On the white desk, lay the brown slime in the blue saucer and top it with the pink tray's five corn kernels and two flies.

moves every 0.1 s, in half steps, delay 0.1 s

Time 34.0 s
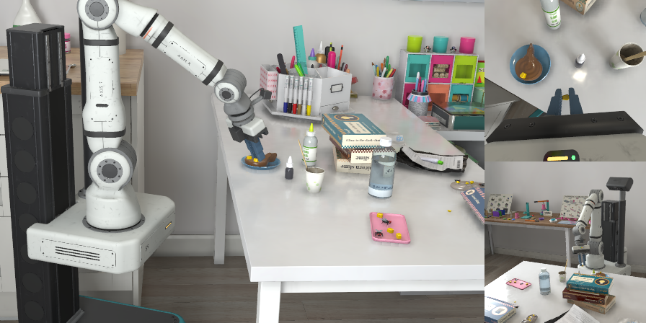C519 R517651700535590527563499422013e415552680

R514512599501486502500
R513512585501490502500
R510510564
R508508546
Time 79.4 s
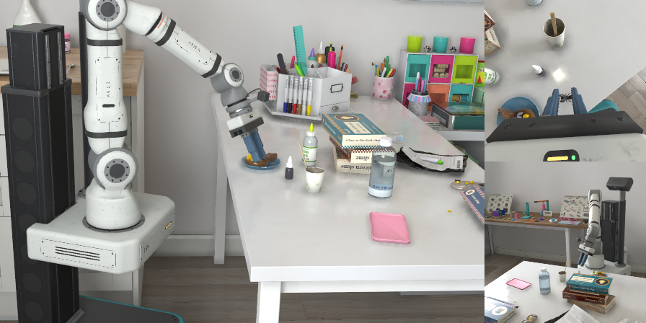C519 R518651696541589478453500412023e419552679

R509508616503506503500
R507512606501506504500
R506512589
R507512568
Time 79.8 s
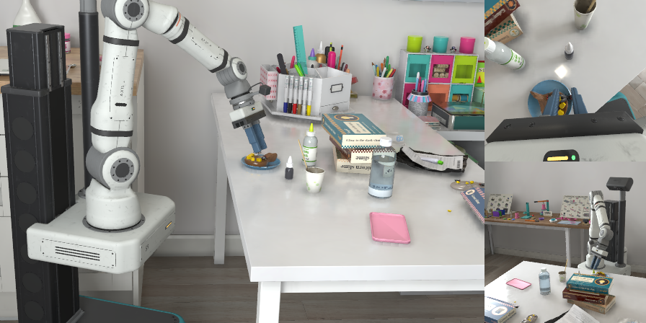C519 R519653719538589477449500414023e431553687

R506508547502500499500
R503504527
hold
hold
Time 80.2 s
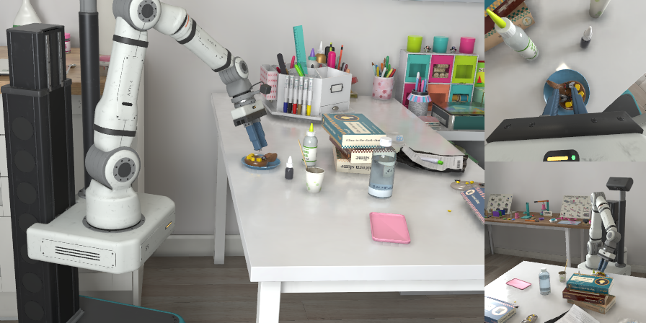C519 R520654730538590477448500414023e436554692

hold
R500512500
R500522500
R500524500
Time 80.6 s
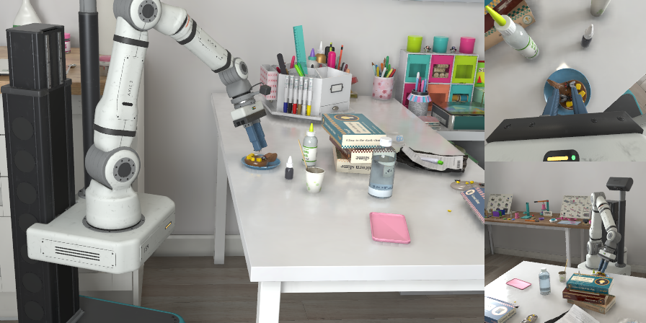C519 R520656730538590477449500414023e436554692

R500520500
R500514500
R500510500500500500510
R500504500500500500504
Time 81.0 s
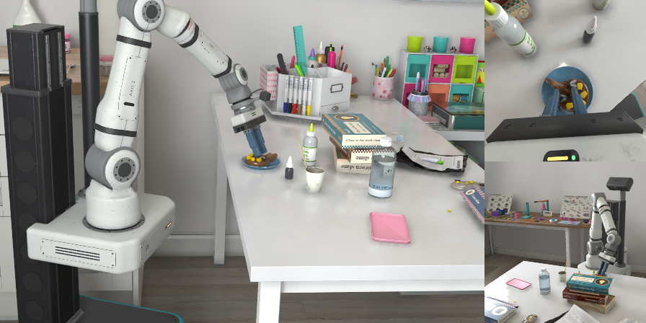C519 R520660730538590477449500414023e438554694

R500498500
R500480500
R499460498500496500500
R499454498500476500505
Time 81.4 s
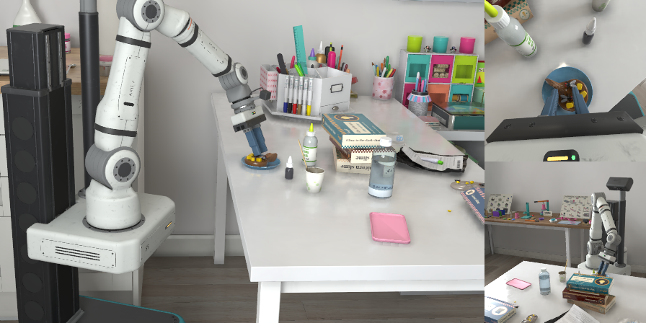C519 R520658730538590477449500414027e438554694

R499460498500456500512
R497468499500444500500
R495472498500442500513
R494474496500440500500
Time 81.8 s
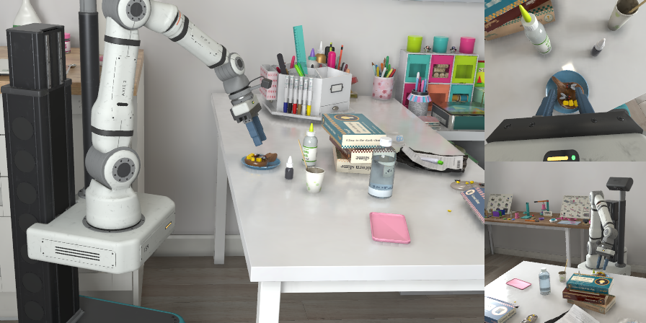C519 R520650729543590490478500403044e430553687

R494476494500440500507
R492478494500440500500
R489478493500442500507
R488476491500448500500
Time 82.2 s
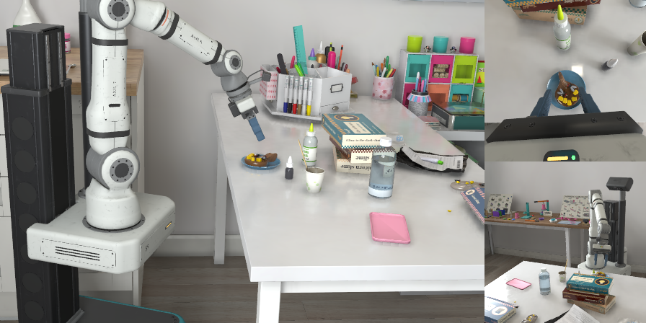C519 R518645728543590509520500402057e422552680

R491476493500456500500
R494484496500472500500
hold
hold
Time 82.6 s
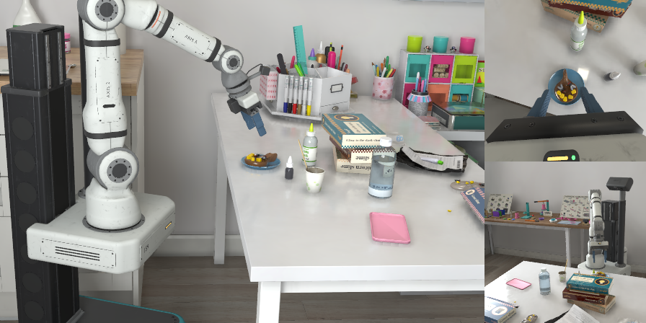C519 R516641727539590520544501410060e416552677

hold
hold
hold
hold
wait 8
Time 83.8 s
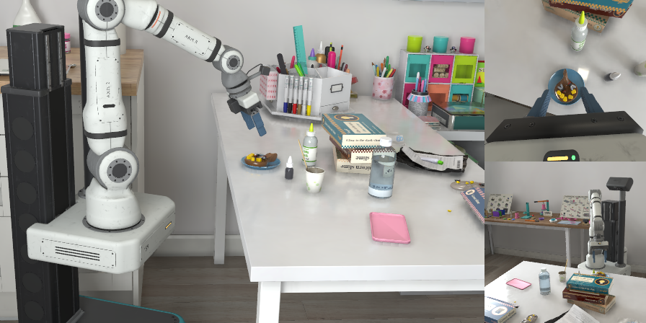C519 R516641727539590520544501410060e416552677

hold
hold
hold
hold
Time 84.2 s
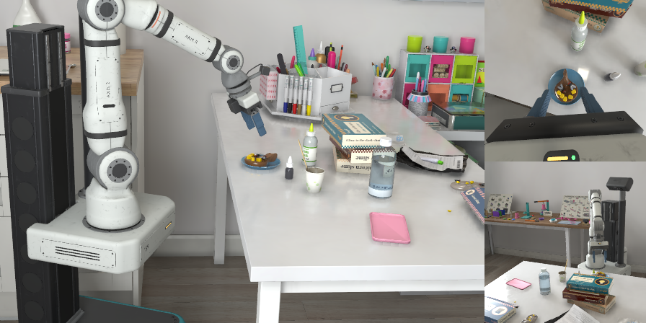C519 R516641727539590520544501410060e416552677

hold
hold
hold
hold
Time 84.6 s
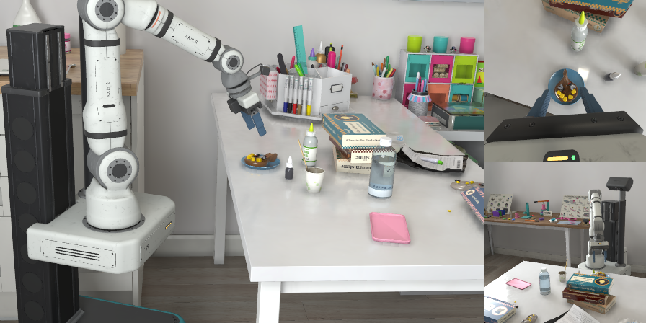C519 R516641727539590520544501410060e416552677

hold
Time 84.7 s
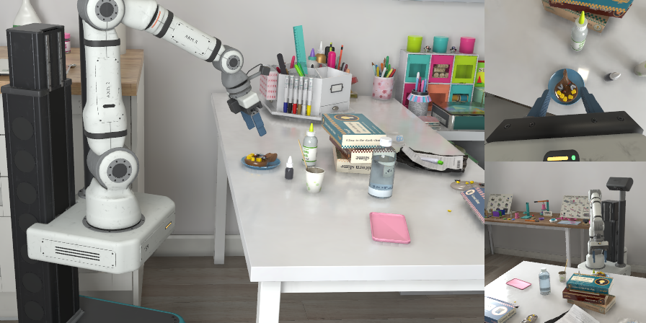C519 R516641727539590520544501410060e416552677

hold
hold
hold
hold
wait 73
done
